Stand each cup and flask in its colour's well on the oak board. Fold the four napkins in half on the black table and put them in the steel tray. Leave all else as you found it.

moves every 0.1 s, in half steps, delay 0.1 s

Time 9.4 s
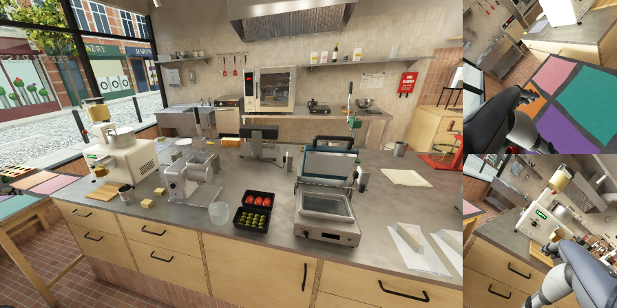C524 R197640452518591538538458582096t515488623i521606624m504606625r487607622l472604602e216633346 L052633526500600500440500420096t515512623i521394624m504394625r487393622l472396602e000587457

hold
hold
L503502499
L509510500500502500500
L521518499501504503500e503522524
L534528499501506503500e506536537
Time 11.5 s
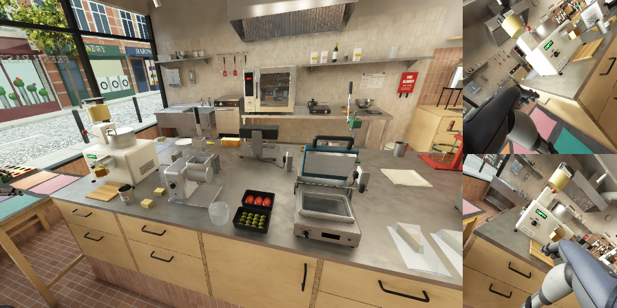C524 R197640452518591538538458582096t515488623i521606624m504606625r487607622l472604602e216634346 L119641510530591527431541440096t515512623i521394624m504394625r487393622l472396602e012633498

L510494494
hold
L500500500
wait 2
Le506516496
Le518544491
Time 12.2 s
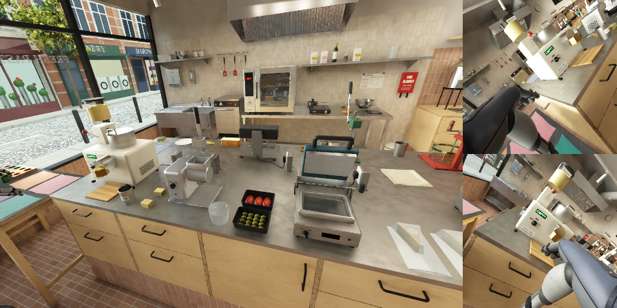C524 R197640452517591538538458582096t515488623i521606624m504606625r487607622l472604602e216633346 L121640510532591528431542441096t515512623i521394624m504394625r487393622l472396602e014635499

Le527560487
Le533566483
Le539570480
Le546572476
Le552570472
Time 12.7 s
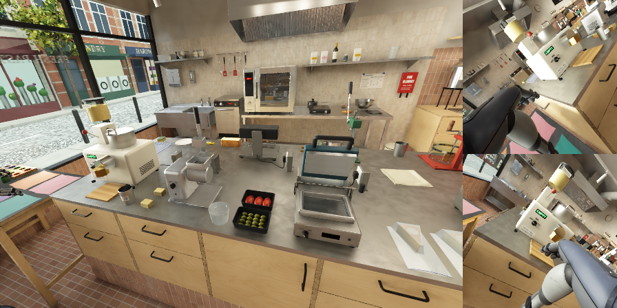C524 R197640452517591538538458582096t515488623i521606624m504606625r487607622l472604602e216633346 L121640510532591527431542441096t515512623i521394624m504394625r487393622l472396602e024654494

Le559568467
Le564566463
Le569560461
Le573554458
Le576548456
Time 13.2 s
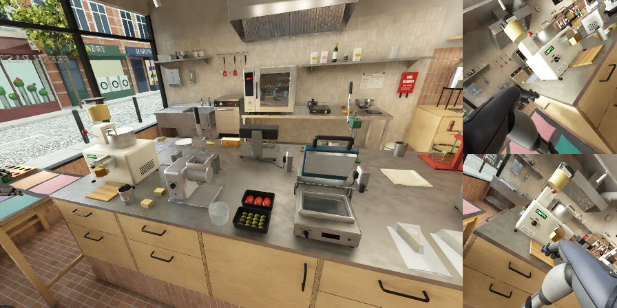C524 R197640452517591538538458582096t515488623i521606624m504606625r487607622l472604602e216634346 L121640510532591527431542441096t515512623i521394624m504394625r487393622l472396602e041671483

Le578542452
Le573532454
hold
hold
hold
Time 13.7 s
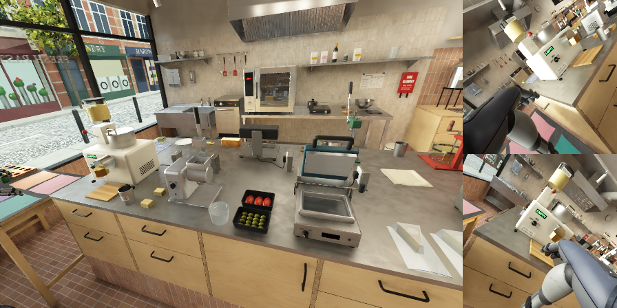C524 R197640452517591539538458582096t515488623i521606624m504606625r487607622l472604602e216633346 L121640509532591527431542441096t515512623i521394624m504394625r487393622l472396602e055678475

Re496516504
Re489540512
Re483556521
Re478564527
Re470570532
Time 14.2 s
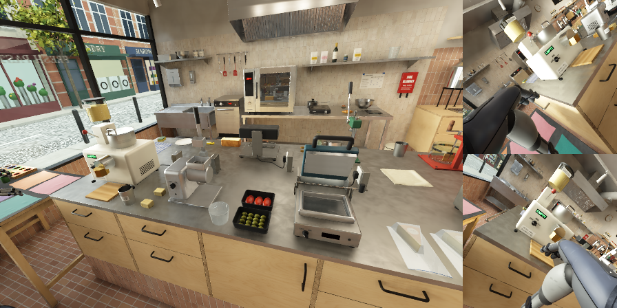C524 R197640452517591539538458582096t515488623i521606624m504606625r487607622l472604602e213645350 L121640509532591528431542441096t515512623i521394624m504394625r487393622l472396602e055678475

Re466572537
Re461570541
Re456568547
Re450566551
R500500500e443562554
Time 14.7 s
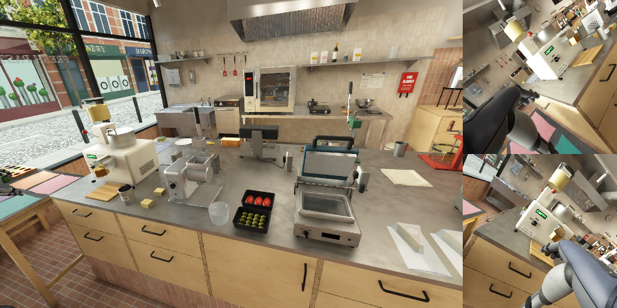C524 R197640452517591539538458582096t515488623i521606624m504606625r487607622l472604602e201664362 L121640509532591528431542441096t515512623i521394624m504394625r487393622l472396602e055678475

Re440556557
R500500500e438550561
Re434544563
Re433536562
Re454520542
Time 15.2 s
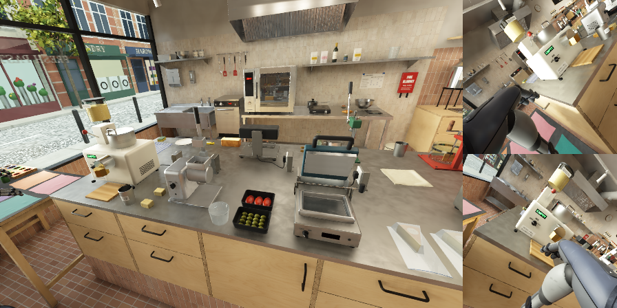C524 R197640452517591539538458582096t515488623i521606624m504606625r487607622l472604602e183677378 L121640510532591528431542441096t515512623i521394624m504394625r487393622l472396602e055678475

hold
R501500498
hold
hold
L500498500
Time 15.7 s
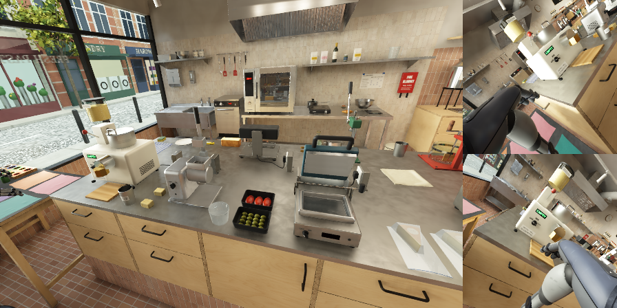C524 R197640452517591539538458582096t515488623i521606624m504606625r487607622l472604602e181678380 L121640509532591528431542441096t515512623i521394624m504394625r487393622l472396602e055678475

R499490502e498492504 L500490500e506494496
R500476500e498476504 L500478500e505480494
R501462498e502462501 L500464500e501464498
R499452497e504454504 L498452499e504454506
R498450499e505452507 L498448499e505452507
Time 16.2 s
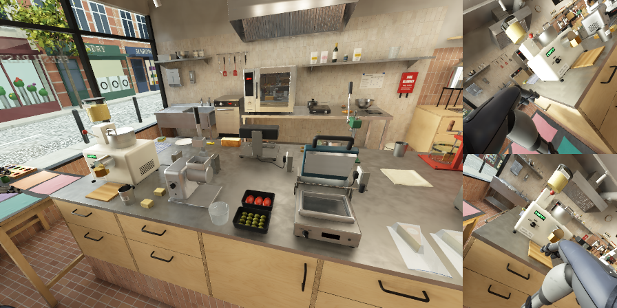C524 R197633452518591539538458582096t515488623i521606624m504606625r487607622l472604602e181671381 L121633510532591528431542441096t515512623i521394624m504394625r487393622l472396602e056670475

R499454502e504456506 L500452500e503456504
R500460500e500460500 L502460501e500460500
R500462500e500460500 L500462500e499462497
R500460500e500460500 L498460499e500460500
R500460500e500460500 L500460500e500460500
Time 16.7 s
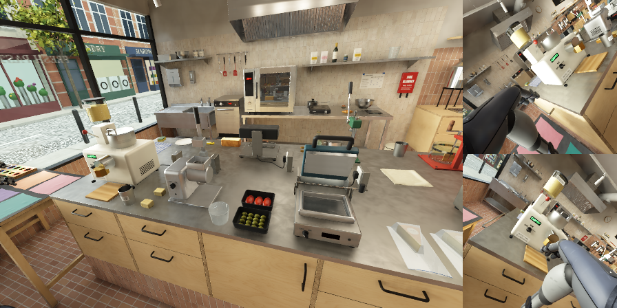C524 R197621452517591538538458582096t515488623i521606624m504606625r487607622l472604602e182659381 L121621510532591527431542441096t515512623i521394624m504394625r487393622l472396602e057659476

R500464500e497464496 L500464500e496464496
R500476500e492472489 L500476500e490472488
hold
hold
hold
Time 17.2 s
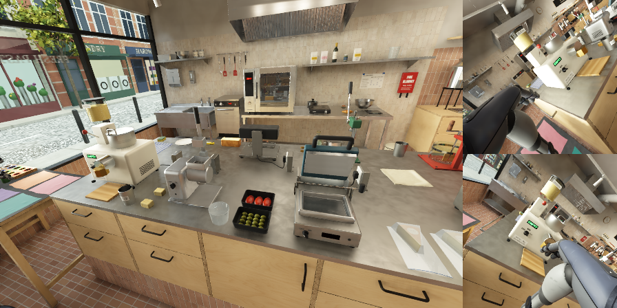C524 R197615452518591539538458582096t515488623i521606624m504606625r487607622l472604602e181653380 L121615509532591528431542441096t515512623i521394624m504394625r487393622l472396602e055653474

hold
hold
B500500499
B500500495
B500500487
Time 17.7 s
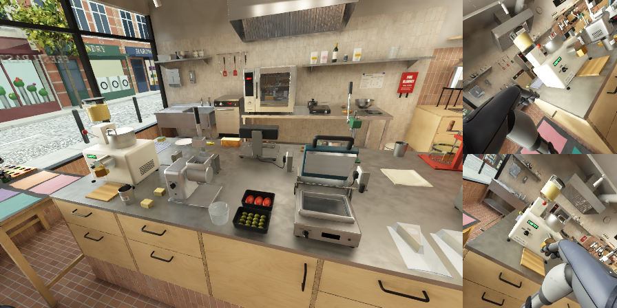C524 R197615452518591539538458582096t515488623i521606624m504606625r487607622l472604602e181653379 L121615510532591527431542441096t515512623i521394624m504394625r487393622l472396602e056653475

B500500478
R502500496 L504500497 B500500470
R502500496 B500500463
R501500498500502500500 B500500456
R501500498 B500500449
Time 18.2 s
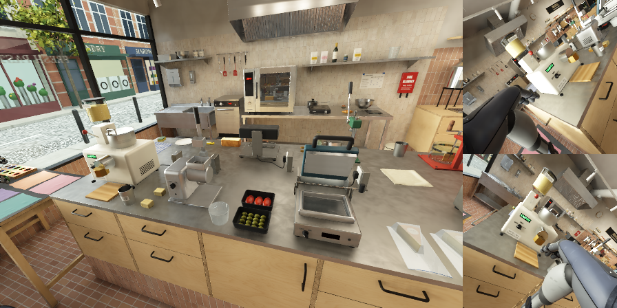C524 R204615439522591536547458577096t515488623i521606624m504606625r487607622l472604602e180653367 L135615504535591524425542448096t515512623i521394624m504394625r487393622l472396602e068653477

B500500443
B500500437
B500500433
L501498498 B500500428
L501498498 B500500425
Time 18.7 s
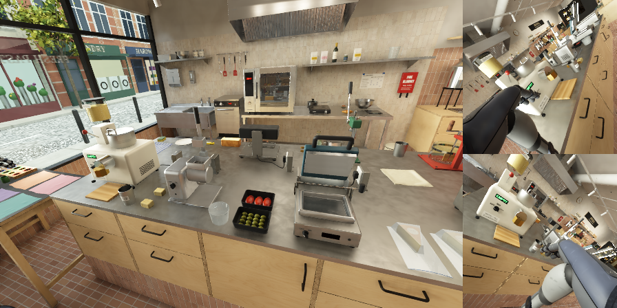C524 R215615409530591530564458564096t515488623i521606624m504606625r487607622l472604602e174653344 L163615489539591515415542467096t515512623i521394624m504394625r487393622l472396602e093653478

L501500498 B500500422
R499498497 B500500420
B500500419
B500500419
R500500500 B500500419
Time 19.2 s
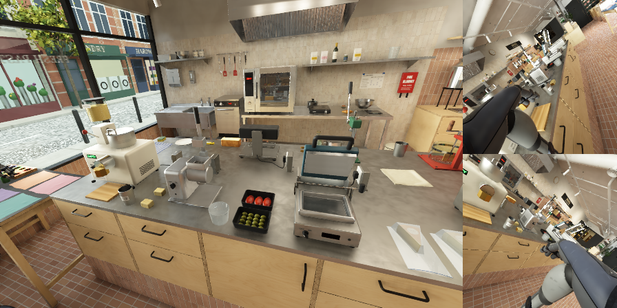C524 R218615367537591520581458542096t515488623i521606624m504606625r487607622l472604602e159653317 L192615459542591502409542495096t515512623i521394624m504394625r487393622l472396602e122653470

B500500420
B500500422
B500500425
B500500429
B500500434
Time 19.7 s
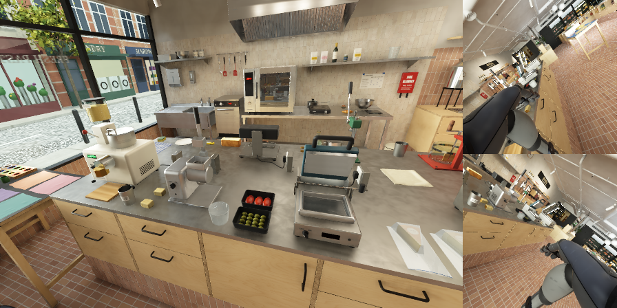C524 R208615327542591508589458516096t515488623i521606624m504606625r487607622l472604602e137653298 L211615423541591490412542522096t515512623i521394624m504394625r487393622l472396602e147653454

B500500439
B500500445
L499500502 B500500451
R501500503 B500500458
B500500465
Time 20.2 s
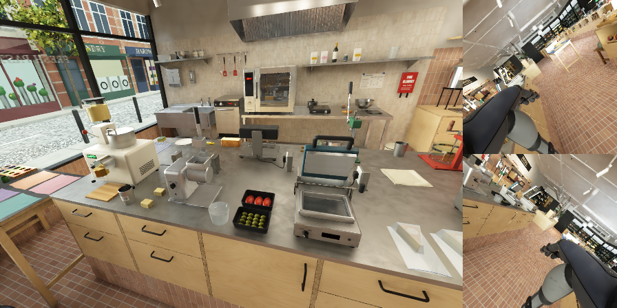C524 R194615302542591499590458496096t515488623i521606624m504606625r487607622l472604602e120653288 L217615394538591481419542540096t515512623i521394624m504394625r487393622l472396602e161653439

B500500473
L501500503 B500500481
B500500489
R501498503 L500500504
hold
